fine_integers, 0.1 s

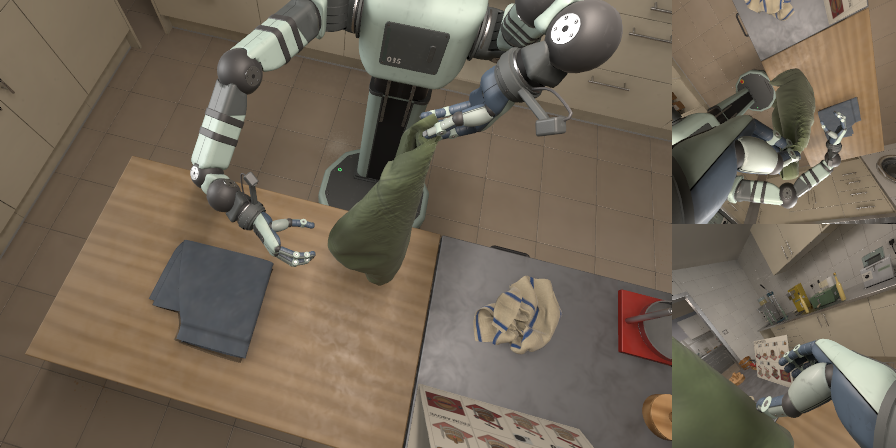R 622 -120 363, -27 95 -18, 96 27 0, 50, tips 13 8 105, 17 71 106, 3 70 105, -11 71 102. L 527 42 671, 34 -85 -40, 35 -28 89, 0, tips 17 -37 104, 19 -45 106, 4 -35 104, -10 -38 102. Base. Camera 889 -21 1142, -37 -6 -93, -24 97 3
62164,-12000,36283,-11143,-14733,-9275,5013,1254,792,10494,1730,7084,10571,308,7046,10543,-1056,7125,10242,52732,4214,67094,18982,5886,961,0,1728,-3693,10398,1878,-4535,10645,383,-3509,10359,-1036,-3788,10247,0,0,0

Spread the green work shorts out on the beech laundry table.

62157,-11994,36288,-11141,-14737,-9275,5033,1261,818,10496,1725,7074,10573,302,7051,10539,-1060,7105,10241,52284,4225,67187,18734,7453,644,1,1984,-7647,7458,1355,-1444,8840,471,-2542,9666,-1034,-3865,10244,-5,15,-3
